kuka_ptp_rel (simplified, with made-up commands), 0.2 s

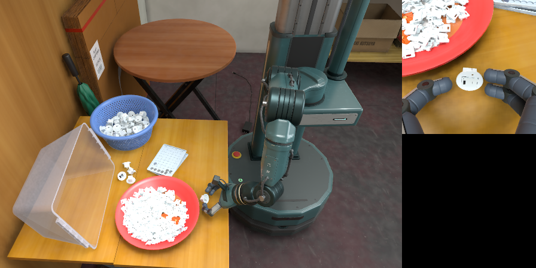R joints 56 -41 61 97 -66 59 -123, 392 -367 16, -33 -72 -61, -94 33 12, 33, tips 0 -25 109, 10 22 109, -10 23 110. Torso joints 413. Camera 924 -391 826, -71 2 -70, 3 100 -1

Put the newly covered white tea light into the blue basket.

GRIP(36.3)
SET_thumb({thumb_x 0.0, thumb_y 0.6, thumb_z -1.2})
SET_index({index_x 0.0, index_y 0.9, index_z -0.6})
